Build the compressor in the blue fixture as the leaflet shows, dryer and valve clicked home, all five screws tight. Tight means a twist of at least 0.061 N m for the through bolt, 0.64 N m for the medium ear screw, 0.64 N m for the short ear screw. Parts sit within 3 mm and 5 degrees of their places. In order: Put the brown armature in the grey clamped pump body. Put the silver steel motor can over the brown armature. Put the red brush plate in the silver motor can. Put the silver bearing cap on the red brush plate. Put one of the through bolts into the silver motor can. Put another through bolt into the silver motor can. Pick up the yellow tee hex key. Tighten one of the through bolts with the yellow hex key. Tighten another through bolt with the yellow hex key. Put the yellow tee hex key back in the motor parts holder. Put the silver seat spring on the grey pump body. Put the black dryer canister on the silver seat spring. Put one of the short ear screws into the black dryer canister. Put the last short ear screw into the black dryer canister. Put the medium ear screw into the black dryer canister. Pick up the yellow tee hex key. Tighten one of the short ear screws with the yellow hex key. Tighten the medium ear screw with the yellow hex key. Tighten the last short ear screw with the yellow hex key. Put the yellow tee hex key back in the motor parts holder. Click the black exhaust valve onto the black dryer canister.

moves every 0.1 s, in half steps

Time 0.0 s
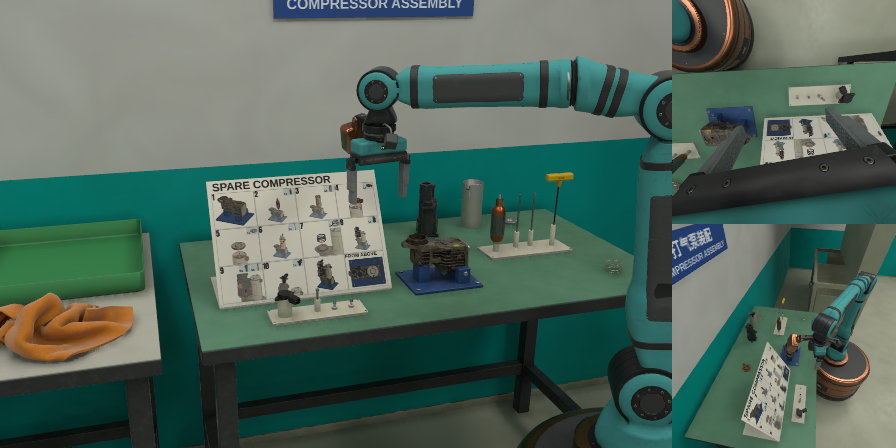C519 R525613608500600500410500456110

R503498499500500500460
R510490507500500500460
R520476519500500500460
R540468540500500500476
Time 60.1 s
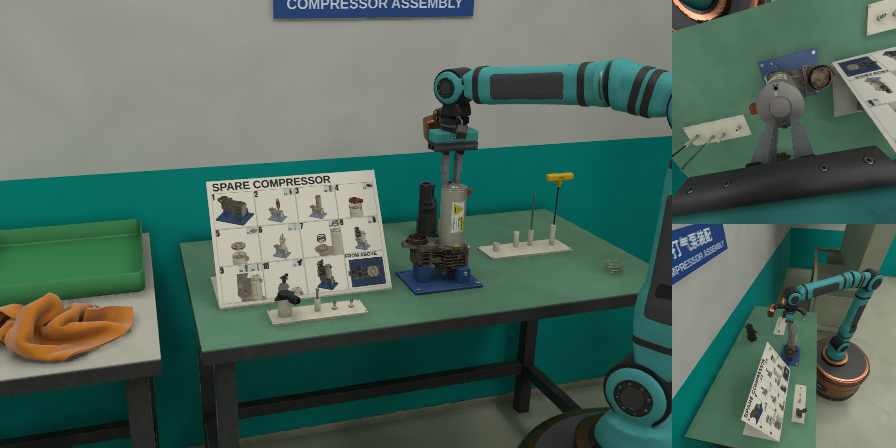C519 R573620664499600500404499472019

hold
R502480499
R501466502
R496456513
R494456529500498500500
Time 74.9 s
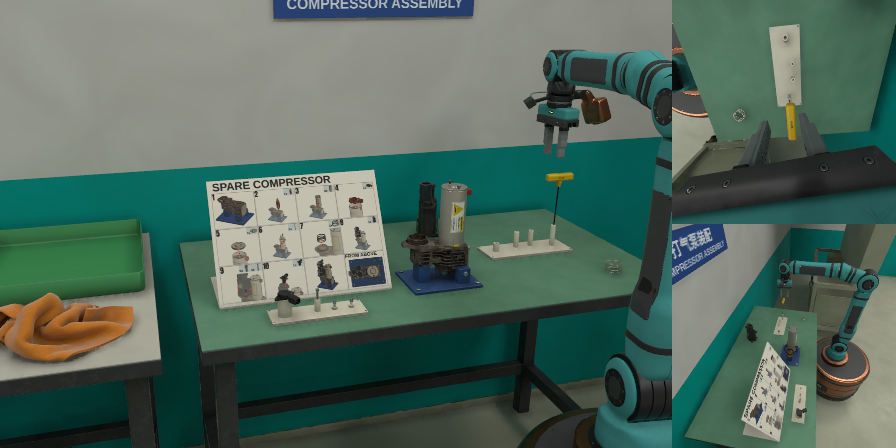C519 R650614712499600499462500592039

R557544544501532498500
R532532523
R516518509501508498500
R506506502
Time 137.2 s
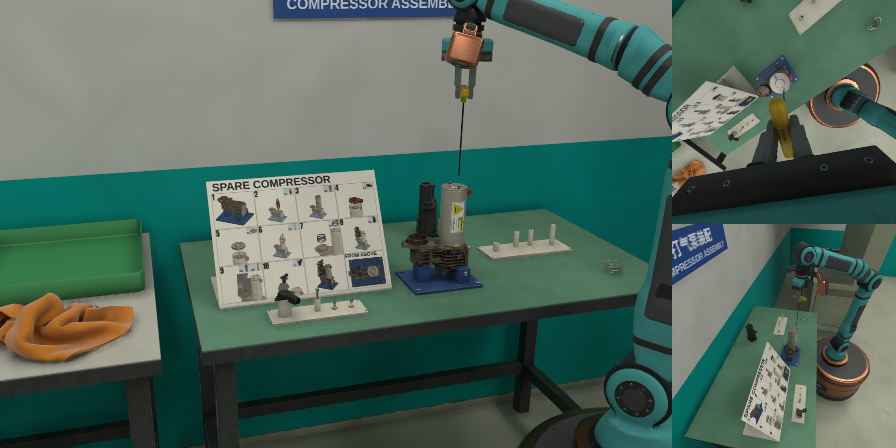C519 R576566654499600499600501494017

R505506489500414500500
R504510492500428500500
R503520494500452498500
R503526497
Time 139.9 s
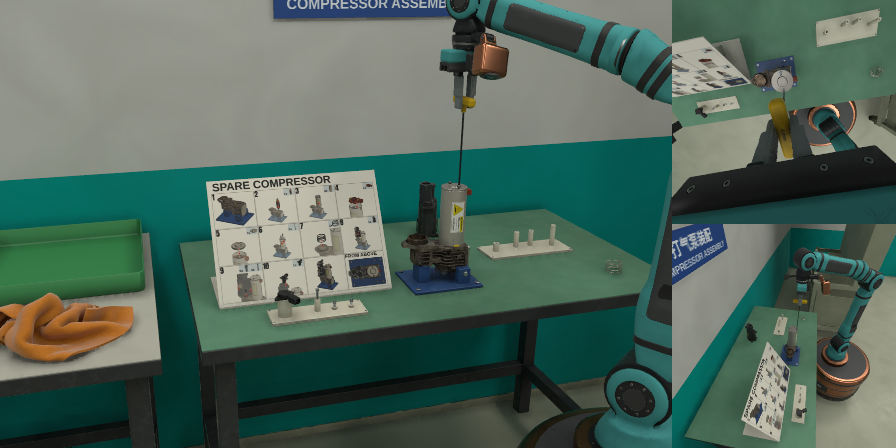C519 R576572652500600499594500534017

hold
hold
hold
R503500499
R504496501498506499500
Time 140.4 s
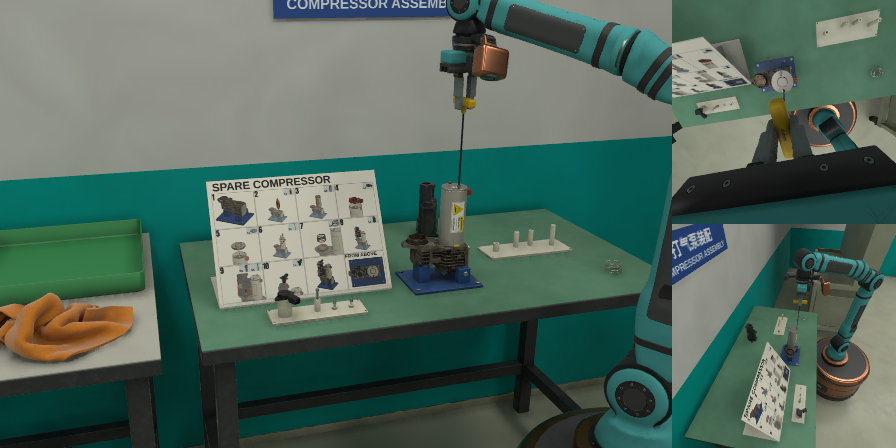C519 R576572652500600499594500534017

R504496501498540499500
R504496499500574500500
R503500499500574500500
R503504496
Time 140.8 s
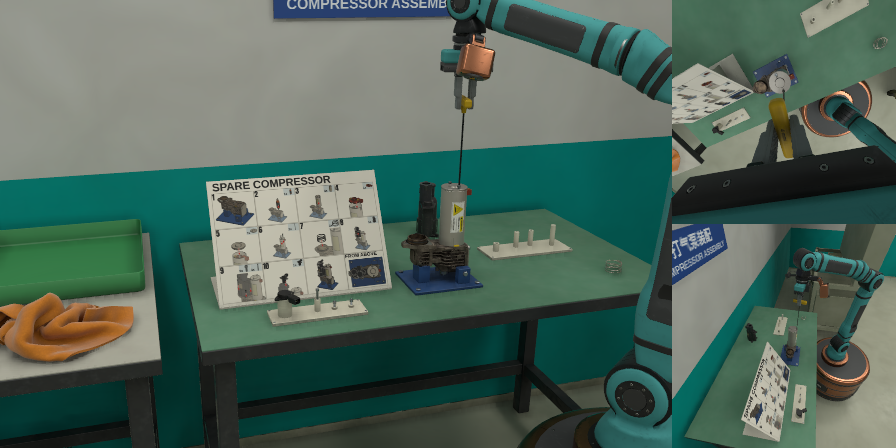C519 R576572653500600499600500503017

R502504498
hold
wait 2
R502500498
R502496498500506500500
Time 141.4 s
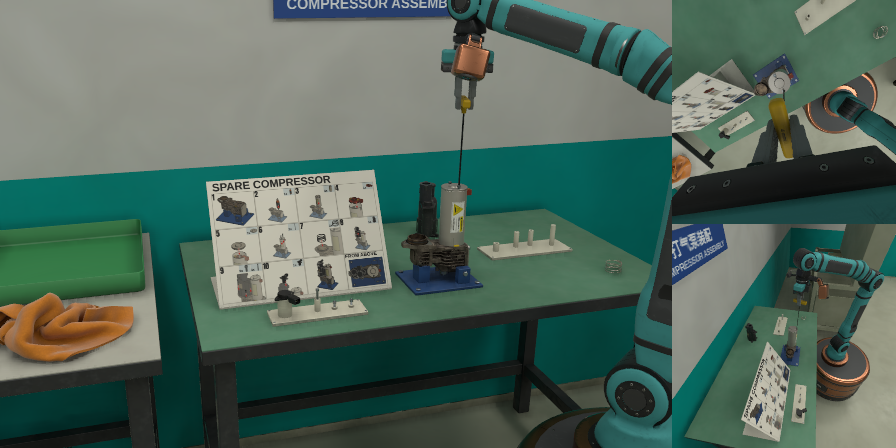C519 R576572653499600499600501498017

R502496498500540500500
R502496498500574500500
R502500498500572500500
R504502497500548500500
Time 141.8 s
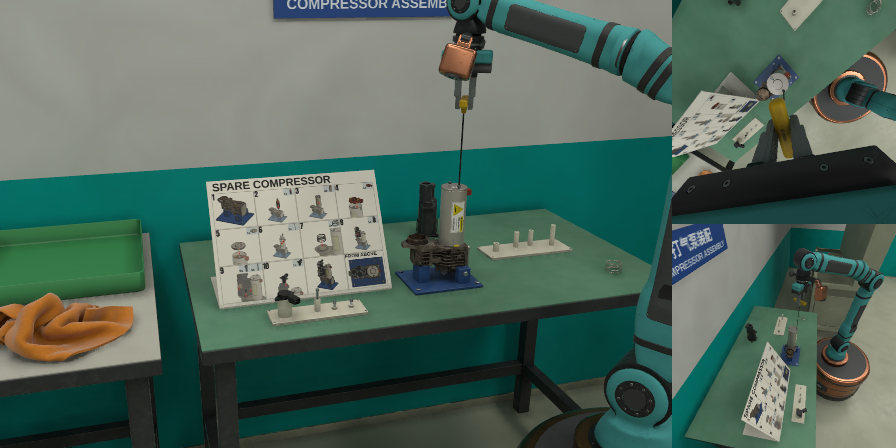C519 R576572653499600499596500470017

R504504499
R504502499
hold
hold
hold
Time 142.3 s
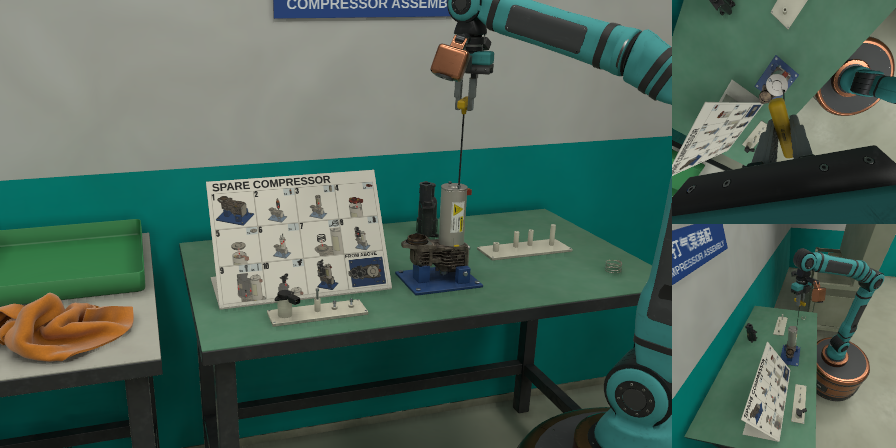C519 R576573653499600499593501462017

R501500497500546500500
R501500497500592500500
R501500497500632500500
R502500499500648500500
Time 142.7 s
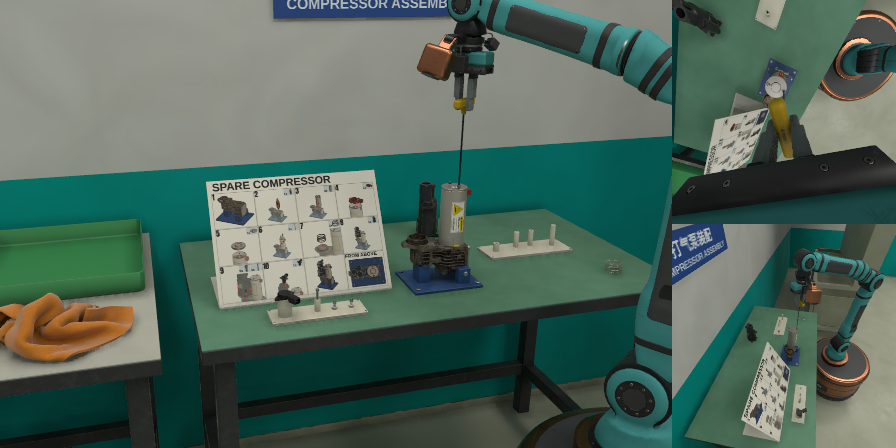C519 R576573653499600499574500433017

R503500497500654500500
R502500497500656500500
R502500496501656498500
R502500498500656498500
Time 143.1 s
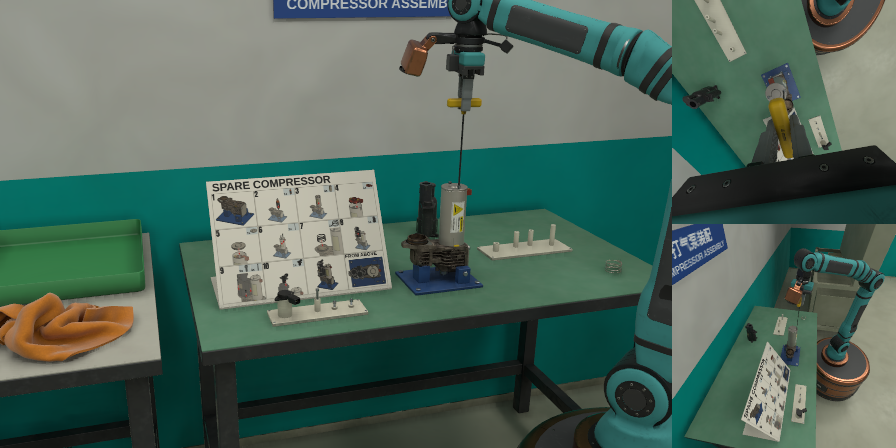C519 R576573652499600500501500400017

R502500498500656498500
R502500500500656498500
R502500499499656498500
R502500499499656498500
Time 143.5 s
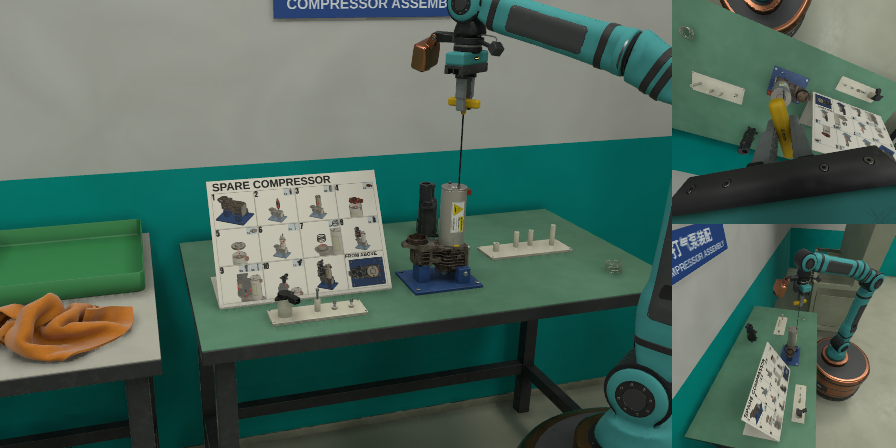C519 R576573653499600501434500424017

R501500499500656497500
R501500498501656498500
R503500499501656498500
R502500498500656498500
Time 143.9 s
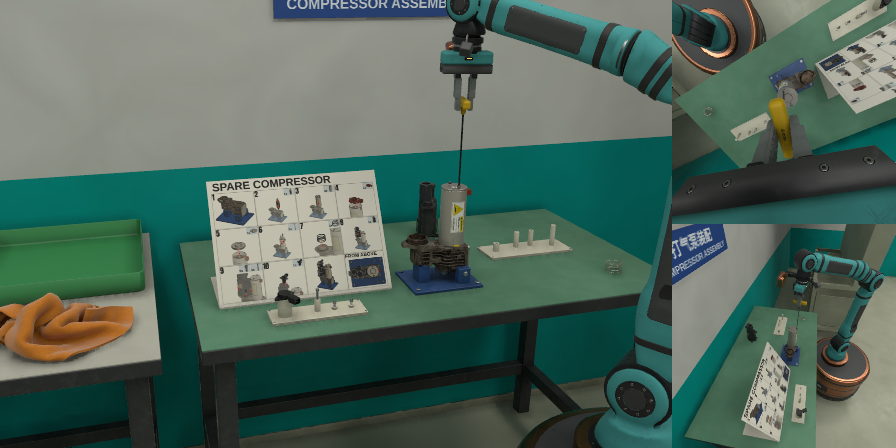C519 R576573653500600501400500508017

R504500500500656498500
R502500499499656498500
R502500499499656498500
R503500500499656498500
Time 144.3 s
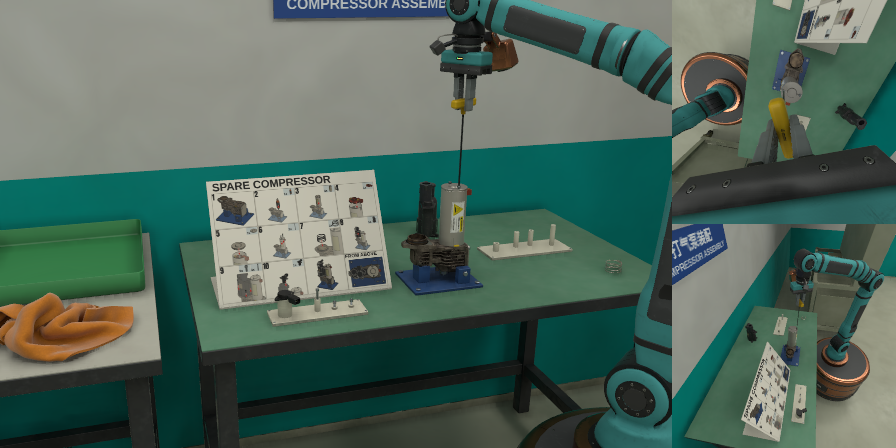C519 R576573653500600501431500572017

R503500500498656499500
R503500499498648499500
R502500499498610500500
hold
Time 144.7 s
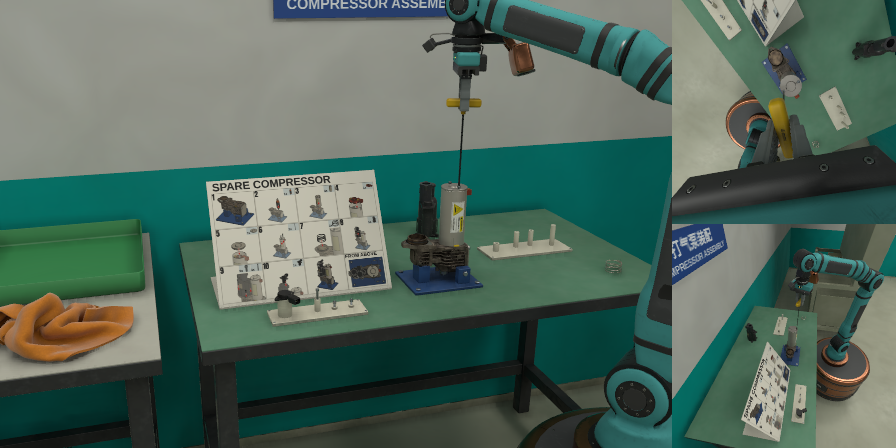C519 R576573653501600500512500599017

hold
R504500497500508500500
hold
hold
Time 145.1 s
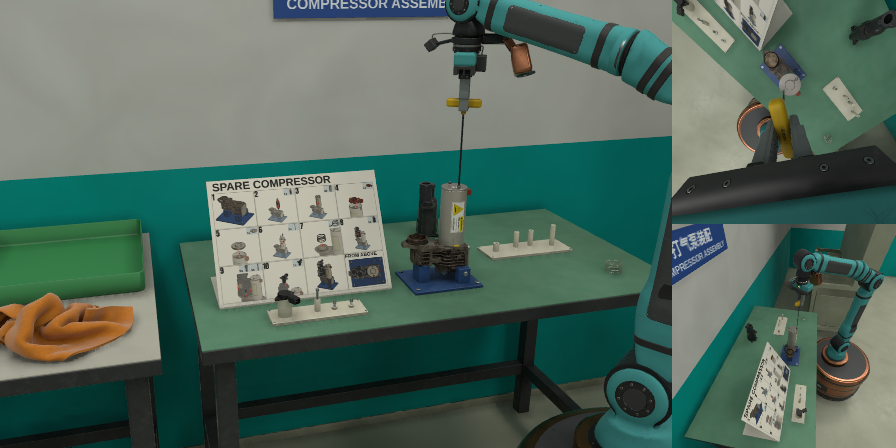C519 R576573653501600500524500597017

hold
R502498500
R502496500
R502492500
R502486500500492500500
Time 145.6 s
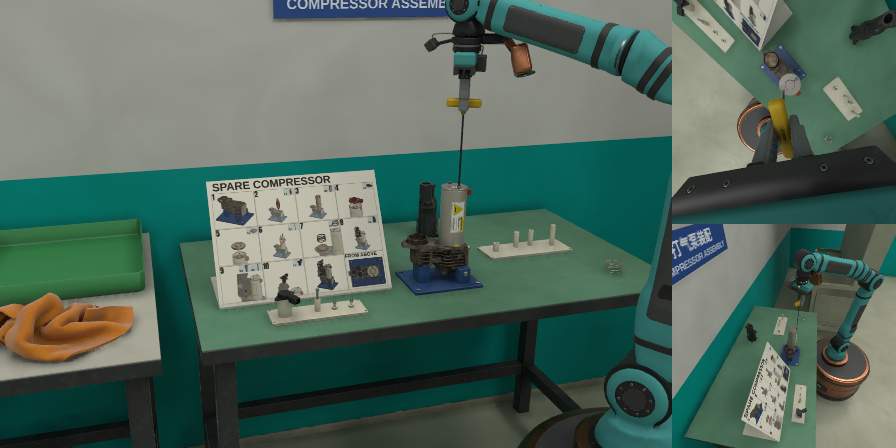C519 R576573653501600499524500597017

R502486500500454500500
R502486500500410500500
R500494500500374500500
R500496498500358500500
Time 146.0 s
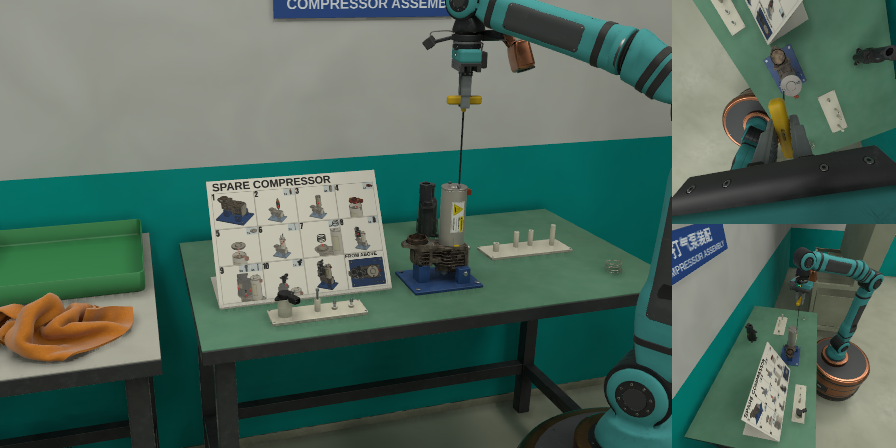C519 R576571653501600499489501599017

R500498498502352500500
R501498496502350501500
R502498496502350501500
R503498497500350500500
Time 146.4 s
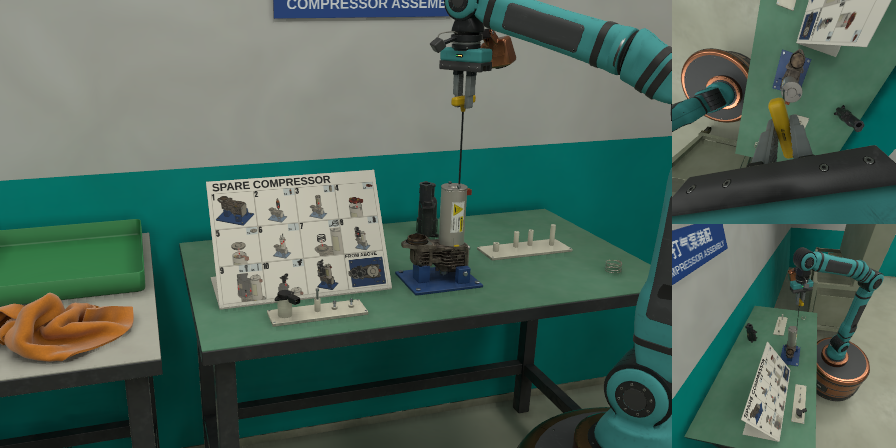C519 R576571653501600500421501562017

R502496499500348500500
R502496499500348500500
R501498498501348502500
R502498496500348502500
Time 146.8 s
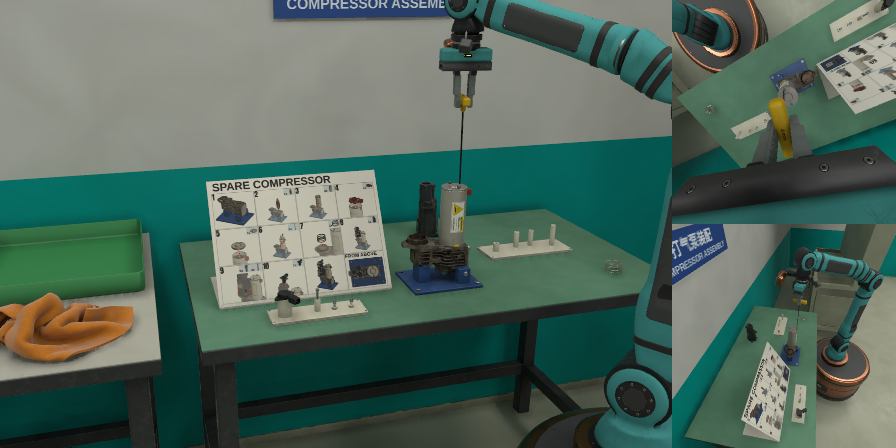C519 R576571653501600501401501486017

R503498496500348502500
R503496497500348500500
R504498498500350500500
R504498498500350500500
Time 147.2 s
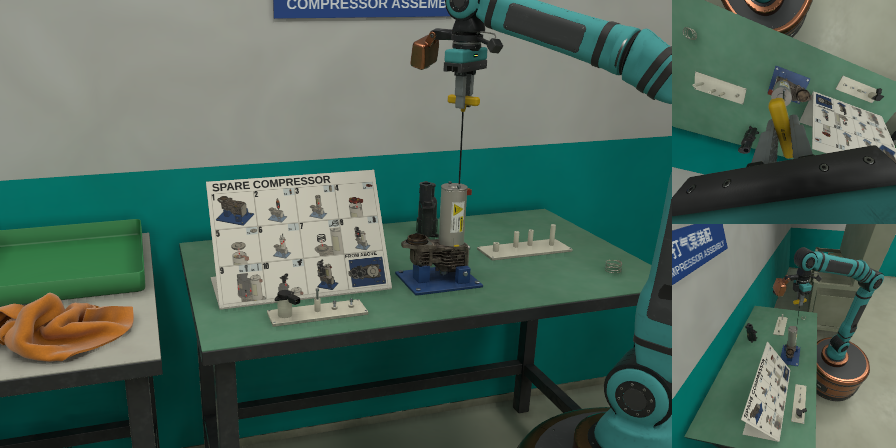C519 R576571653500600501442501418017

R503498498498350501500
R504496498498348501500
R504496499498348500500
R504496498500348500500
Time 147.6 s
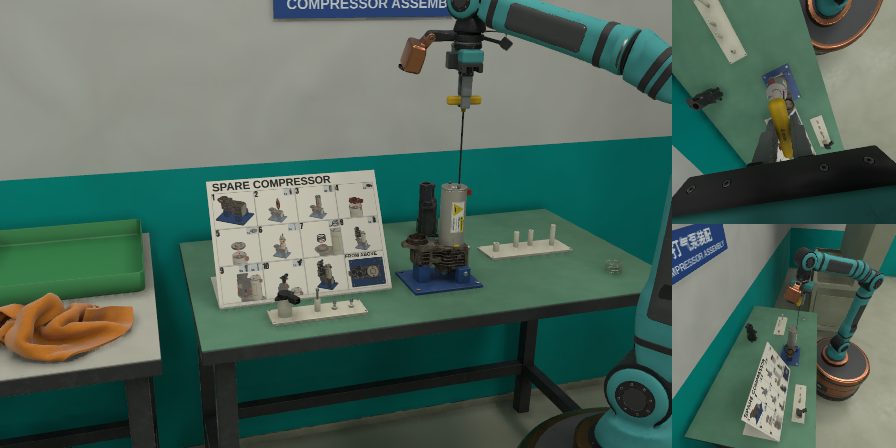C519 R576571652499600500509501400017

R504498499500348500500
R504498500500348500500
R503498499500348500500
R503498500499348499500
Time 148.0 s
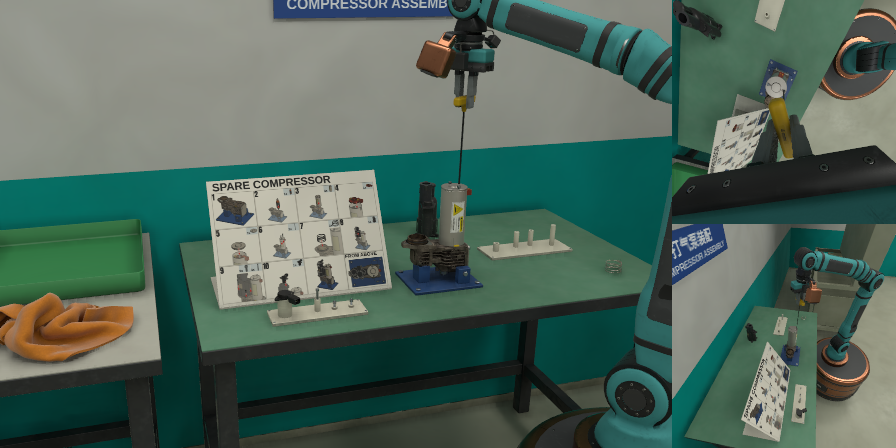C519 R576571653499600500584501446017

R502498499499348498500
R502500499499350498500
R502500500500378500500
R502500500500420500500
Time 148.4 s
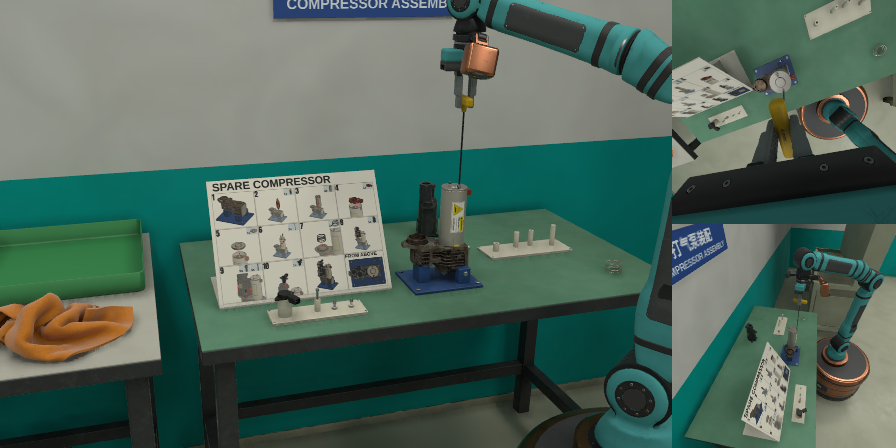C519 R576572653500600499598500522017

hold
hold
hold
hold
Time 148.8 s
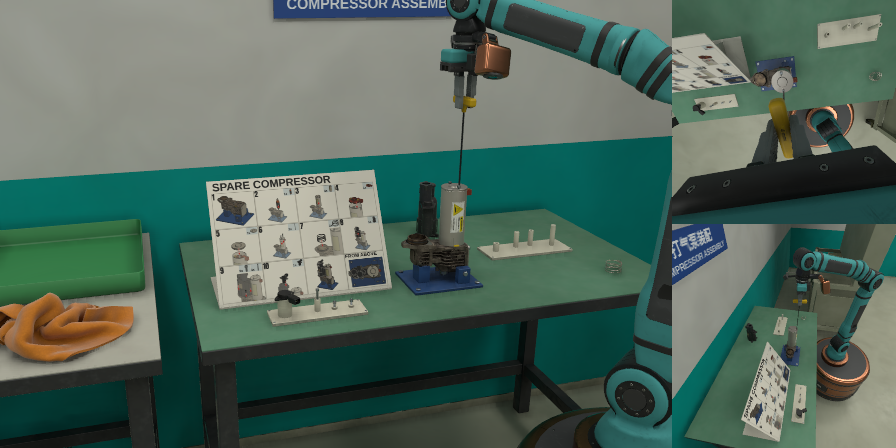C519 R576572653500600499593500538017

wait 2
R501500498
R501504498
R501508498
hold
R503504497
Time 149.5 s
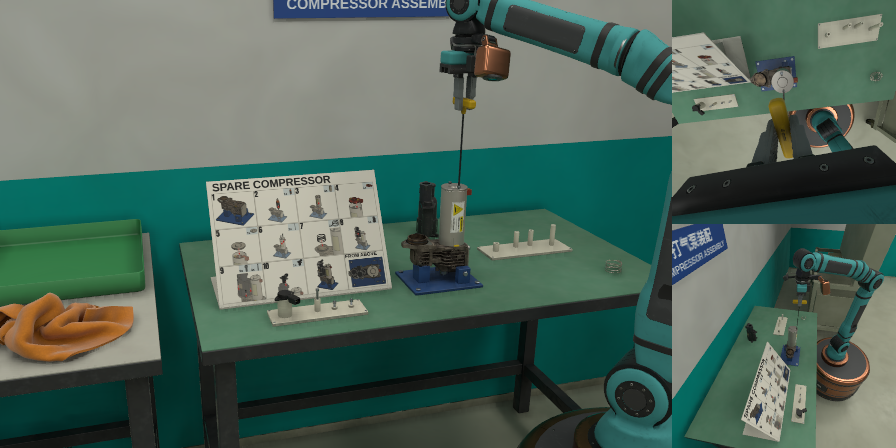C519 R576573653500600499593500538017

hold
hold
hold
hold
R503500499500544500500
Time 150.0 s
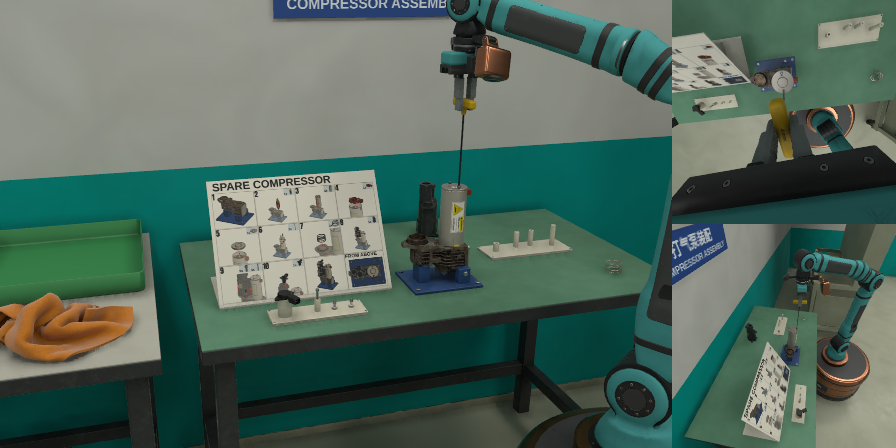C519 R576573653500600499593501538017

R503500499500590500500
R503500499500630500500
R502500498500646500500
R502500498500650500500
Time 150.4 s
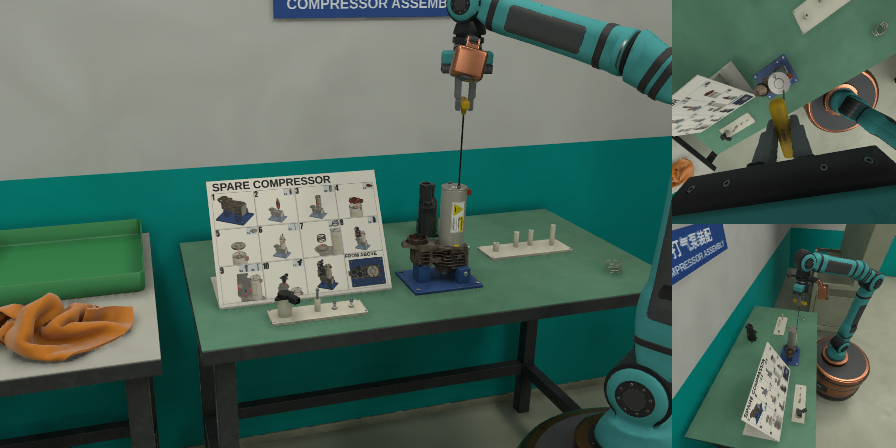C519 R576573653500600499599500485017

R502500498500652500500
R503500497500652500500
R502500496500652500500
R503500497500652500500
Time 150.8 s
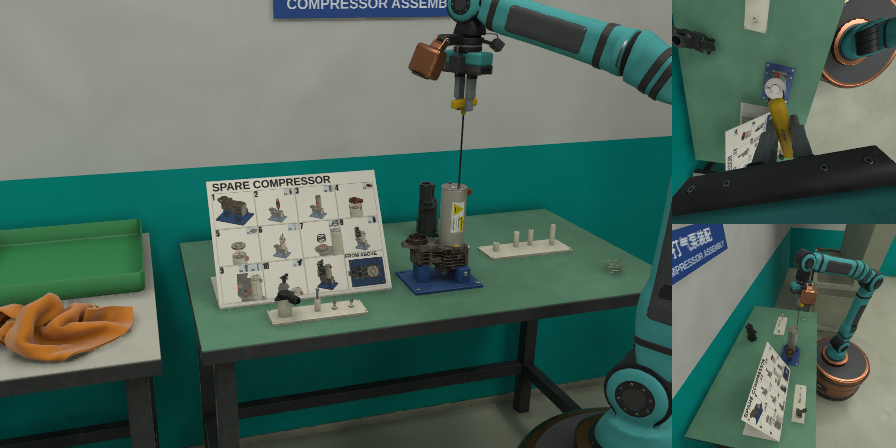C519 R576573653499600499565500424017

R501500498500652500500
R501500498500652500500
R500500498500652498500
R500500498502652498500
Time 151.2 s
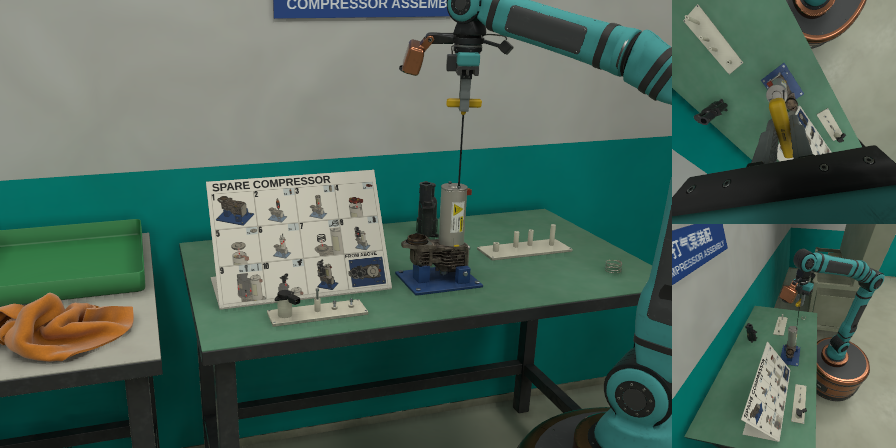C519 R576573653499600500491500400017

R502500498502652500500
R502500499502652499500
R502500499500652500500
R503500500500652500500
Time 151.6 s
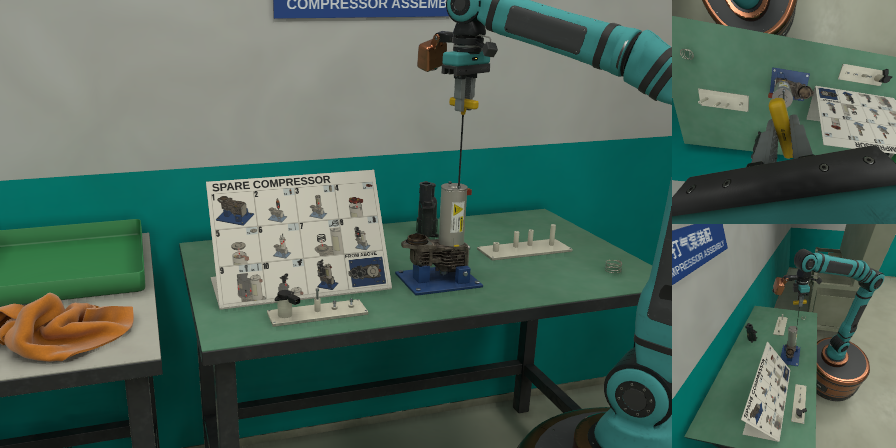C519 R576573653499600501421500438017

R502500501500652500500
R502500501501652498500
R502500500500652498500
R502500500500652498500
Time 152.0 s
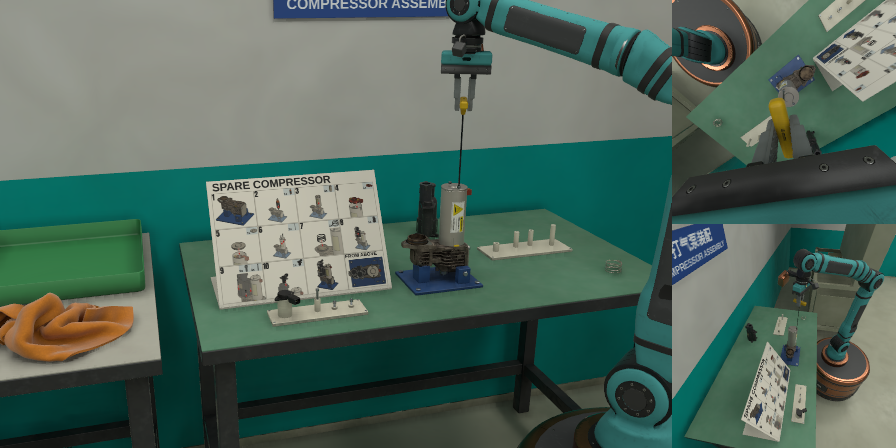C519 R576573653500600500403500524017

R502500500500652498500
R504500498500652500500
R503500500500652500500
R503500500500650500500
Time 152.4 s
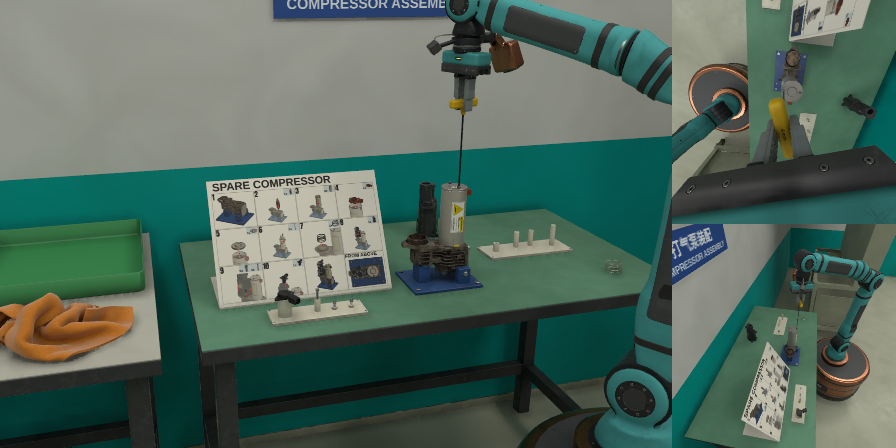C519 R576573653500600500451500587017

R503500499498650499500
R503498499500622500500
R502498498500580500500
R502494498
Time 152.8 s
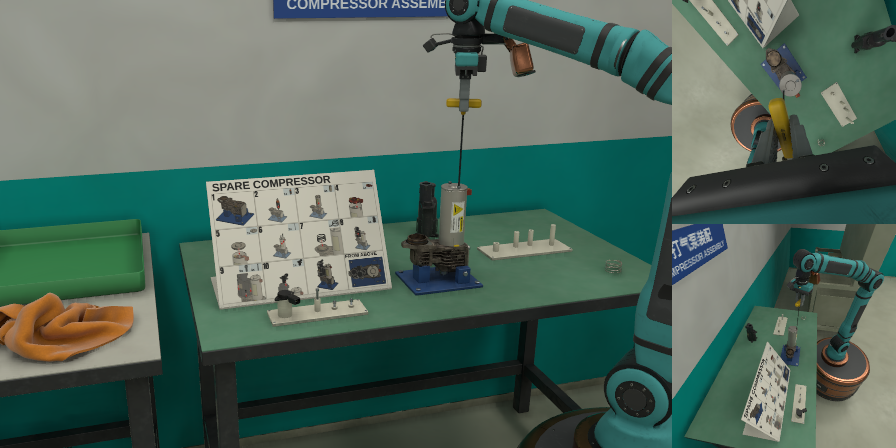C519 R576573653501600500518500598017

R502488500
R502486500500476500500
R501486498500430500500
R502490498500388500500
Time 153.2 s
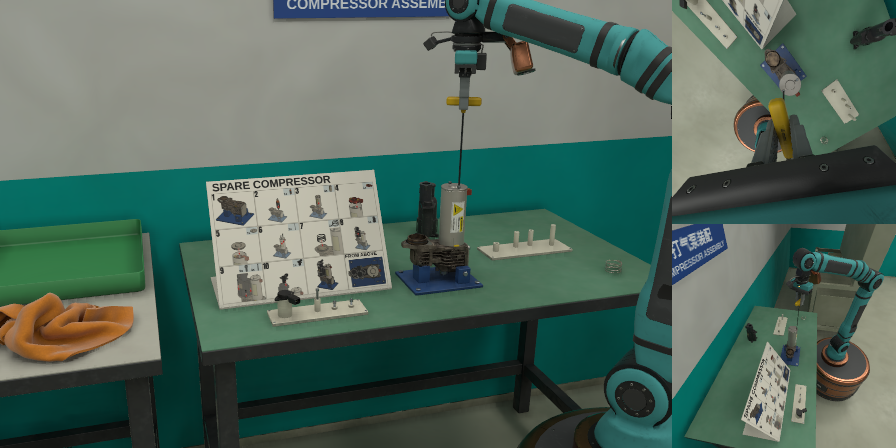C519 R576572653501600499513501599017

R500496498500362500500
R500498498502354500500
R500498498502350500500
R502496496502350501500
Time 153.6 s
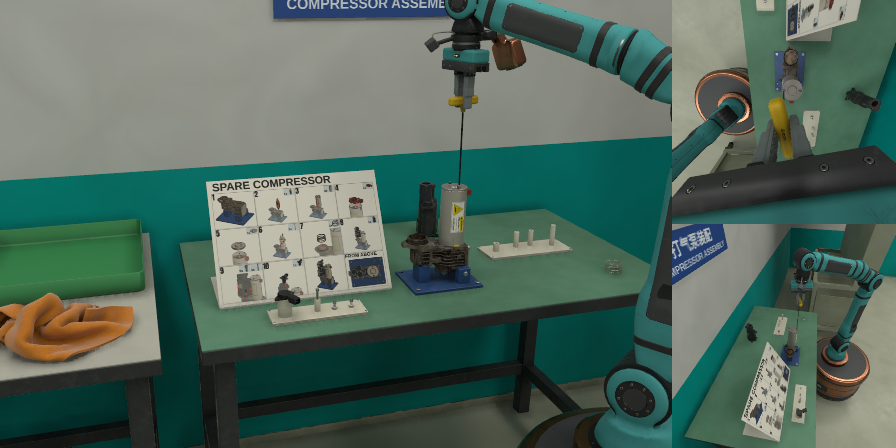C519 R576572653501600500442501581017

R502496497500348500500
R503496497500348500500
R502498499500348500500
R501498497501348502500
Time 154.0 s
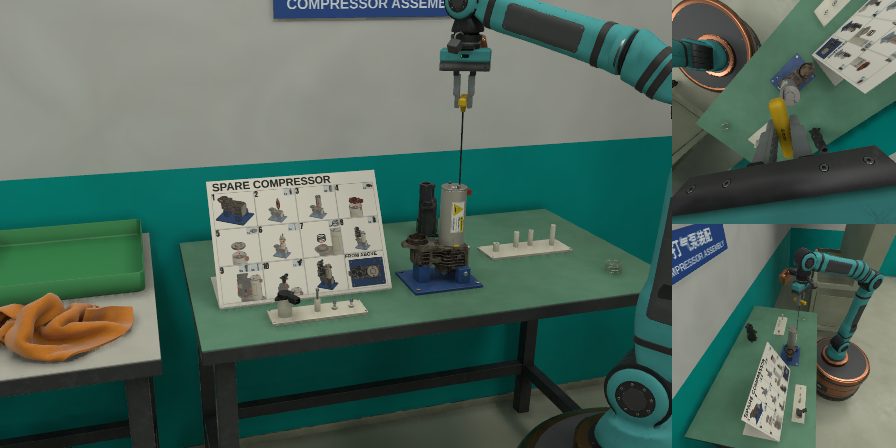C519 R576571653501600501401501514017

R502498498500350502500
R502498496500350502500
R505498497500350500500
R504498497500348500500
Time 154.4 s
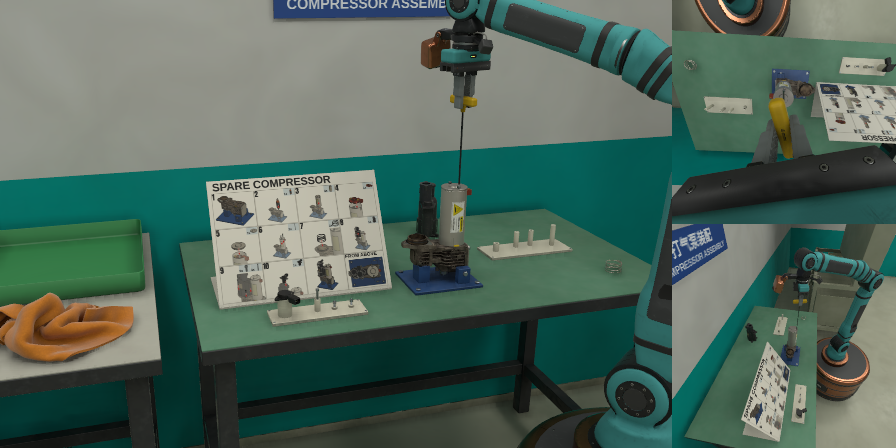C519 R576572653500600501421501438017

R504496498500348500500
R503496497498348501500
R504496498498348501500
R504498499498348501500
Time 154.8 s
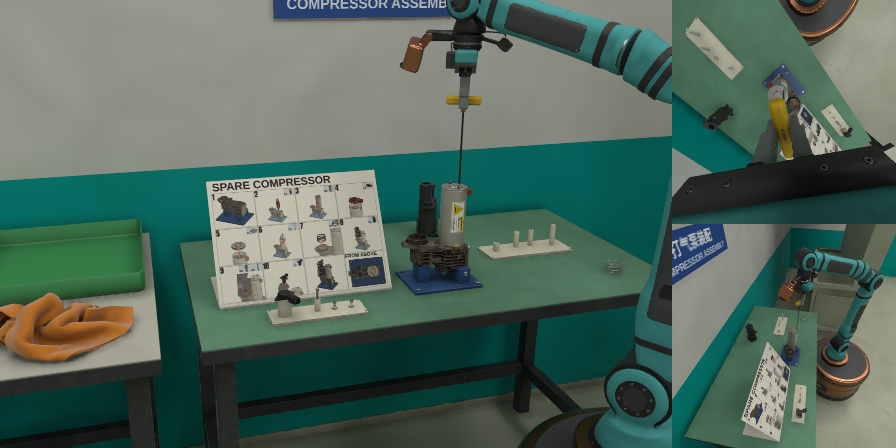C519 R576571652499600501491501400017

R504498500500348500500
R504498498500348500500
R504498499500348500500
R503498499500348500500
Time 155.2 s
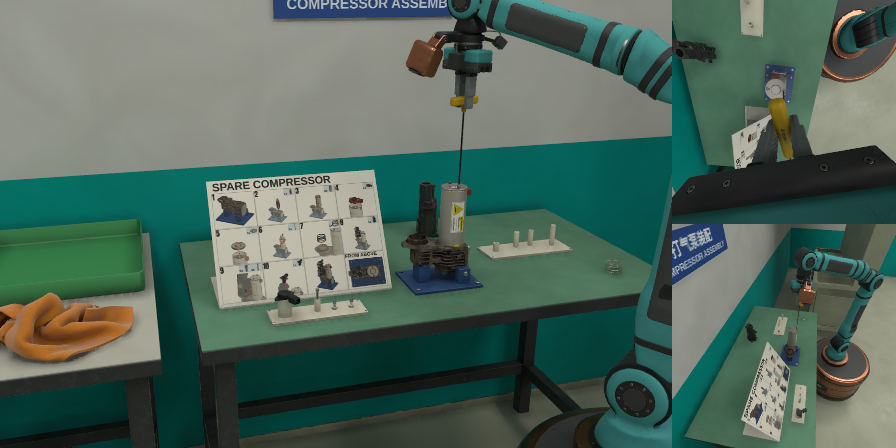C519 R576572652499600500566501425017

R503498500500350500500
R502498499499350498500
R502498499499350498500
R502498500500362498500
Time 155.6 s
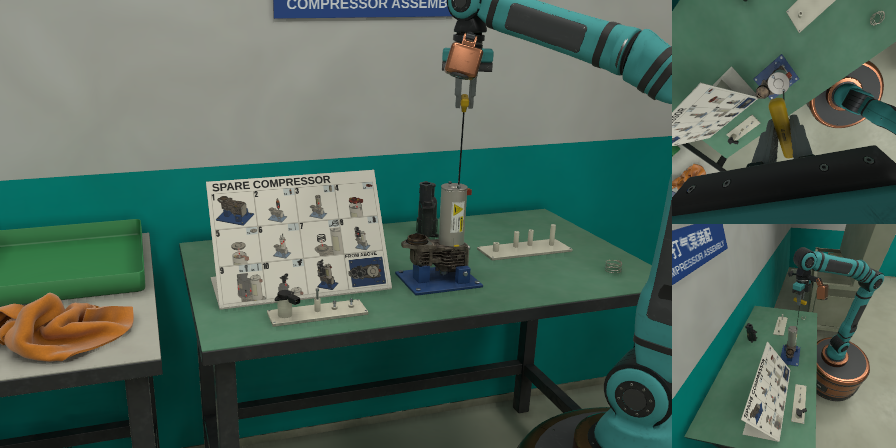C519 R576572653499600499600501495017

R502498500500402500500
R502498500500444500500
hold
hold
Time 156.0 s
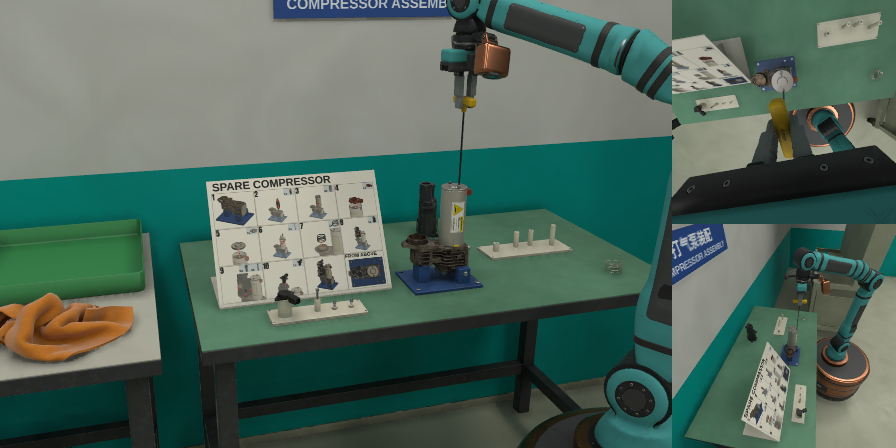C519 R576572653500600499593501536017

hold
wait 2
R501500498
R501506498
R501510498
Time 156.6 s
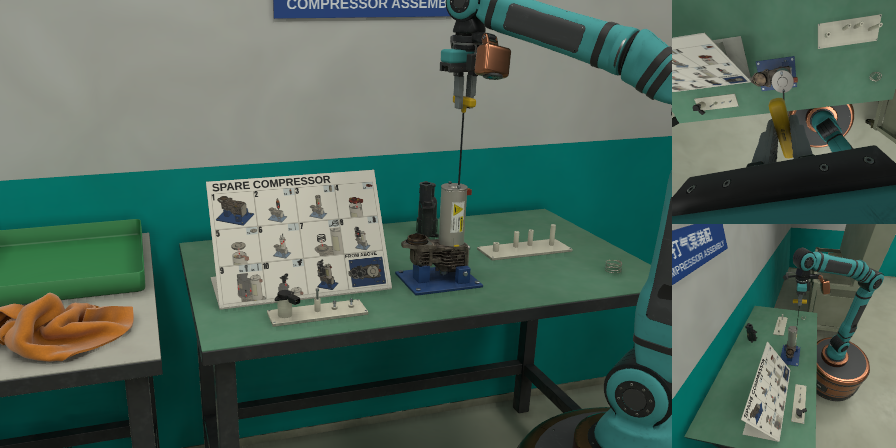C519 R576572653500600499593500538017

hold
hold
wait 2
R503500499
R503500499500524500500
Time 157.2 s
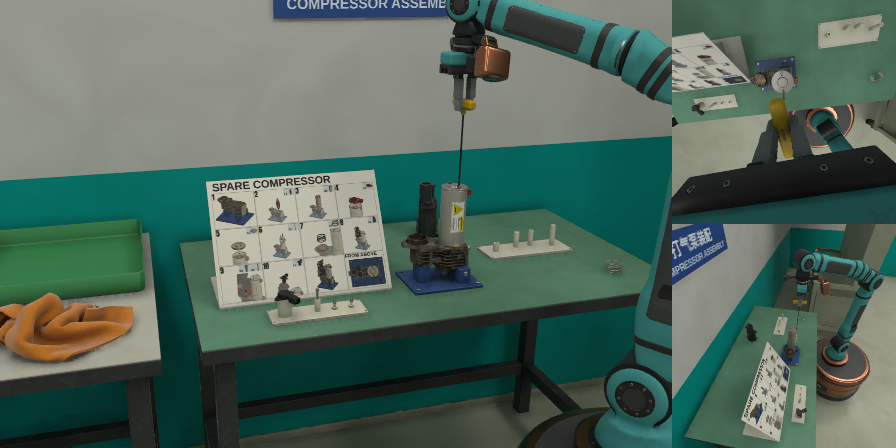C519 R576573653500600499593500538017

R503500497500568500500
R503500497500610500500
R503500497500636500500
R503500496500646500500
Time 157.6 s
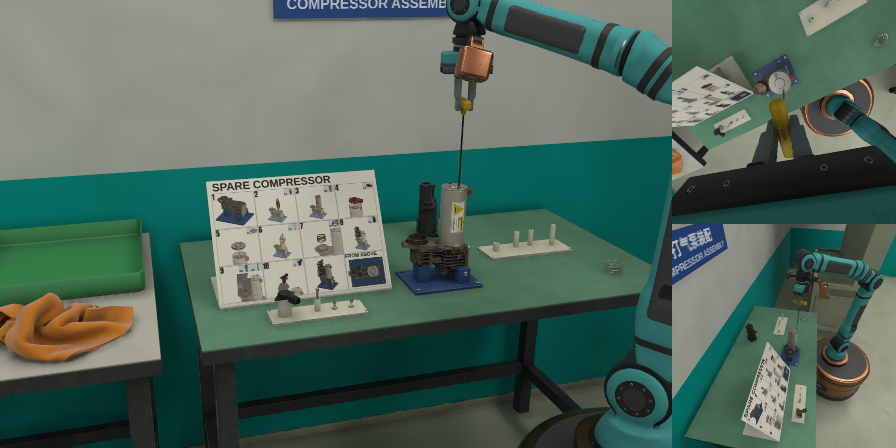C519 R576573653500600499600500504017

R502500498500650500500
R503500497500652500500
R503500496500654500500
R503500498500654500500
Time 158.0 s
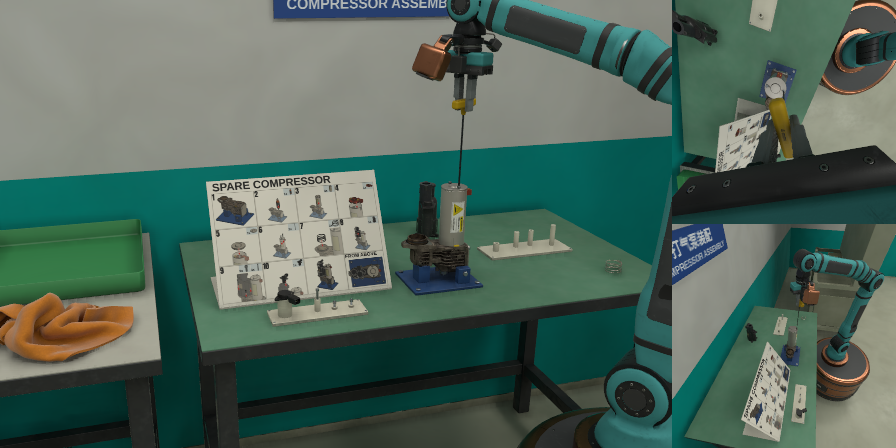C519 R576573653499600499566500425017

R501500498500652500500
R501500498500652500500
R501500498500652500500
R500500498502652500500
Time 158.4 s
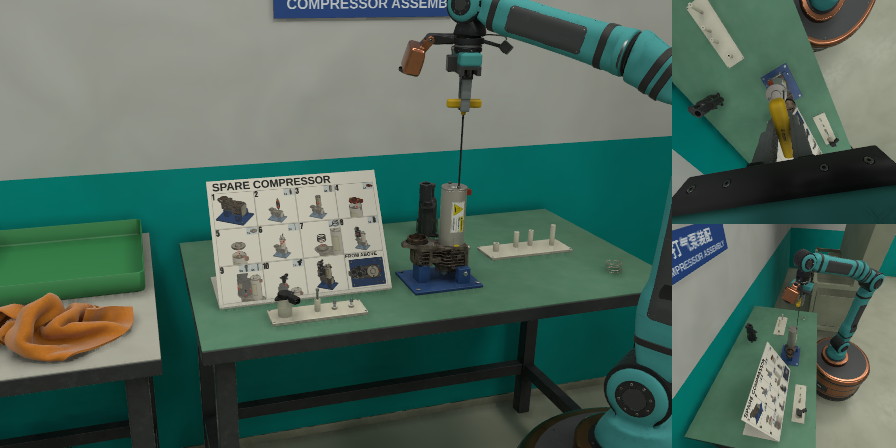C519 R576573653499600500491500400017

R502500498502652500500
R501500498502652499500
R502500499500652500500
R502500499500652500500
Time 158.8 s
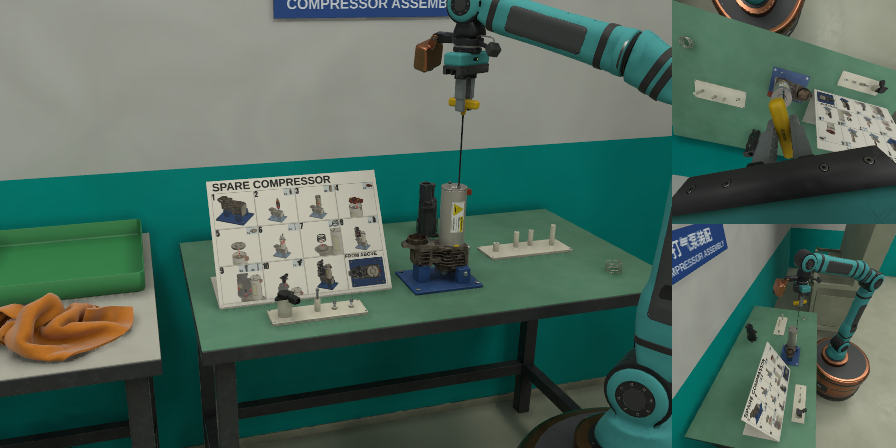C519 R576573653499600501422500438017

R502500501500652500500
R502500501501654498500
R502500501501654498500
R502500500500654498500
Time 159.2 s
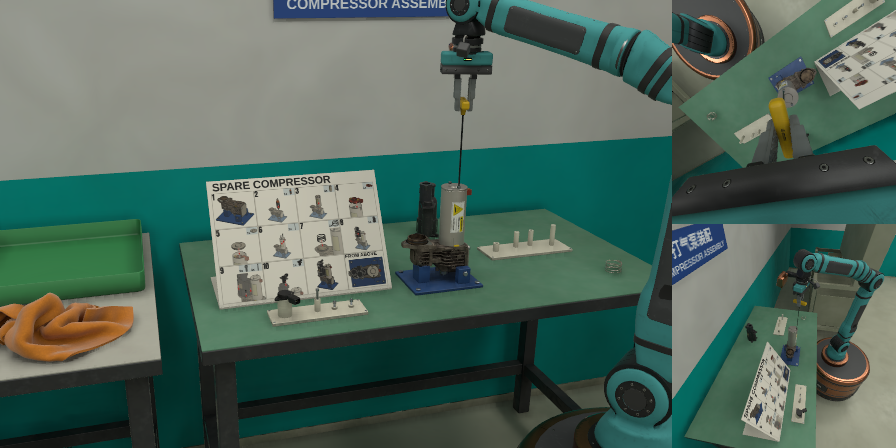C519 R576573653500600501400500504017

R502500500500652498500
R502500499500652500500
R503500501500652500500
R503500500500652500500
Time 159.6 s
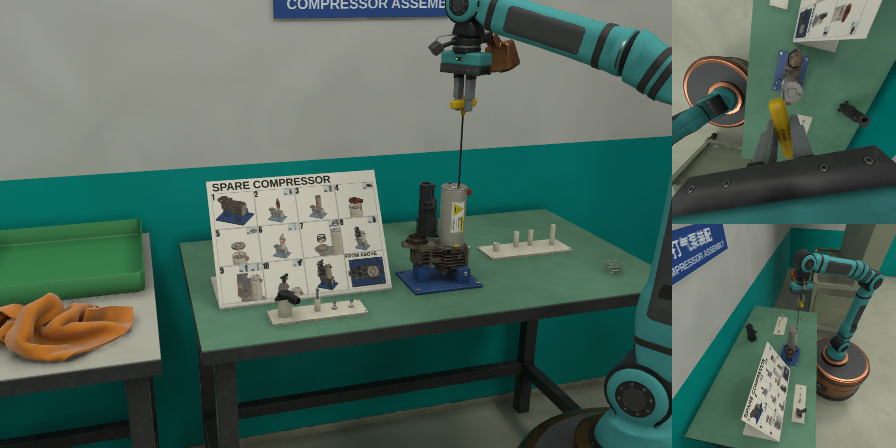C519 R576573653500600500442500582017

R503500500500652500500
R503500499500642500500
R502498498500602500500
R504496500500558500500
